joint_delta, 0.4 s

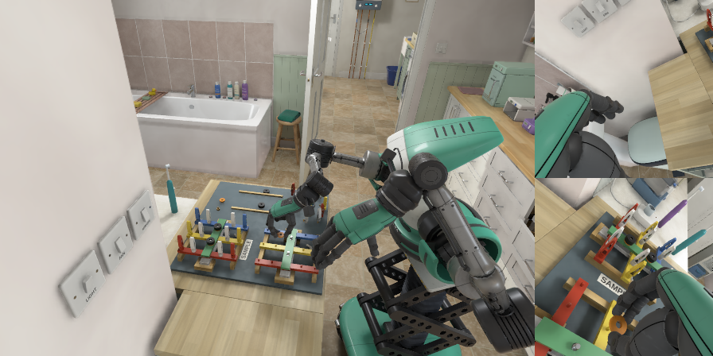R joints 117 18 -81 98 64 -104 89, 553 12 125, 0 0 -100, 96 -28 0, 16, tips 16 30 124, 24 61 125, 6 60 125, -10 43 56, -22 42 51. L joints 147 65 -75 90 -88 109 -154, 472 347 365, 0 0 -100, -100 0 0, 96, tips 15 12 123, 21 -106 124, 4 -106 125, -13 -107 122, -28 -104 102. Torso joints 132. Base. Camera 671 795 831, -8 -84 -53, -100 9 1

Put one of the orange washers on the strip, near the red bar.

R469465471525478503565485t500511497i499495499m500494498r500500500l500500500 B500500500
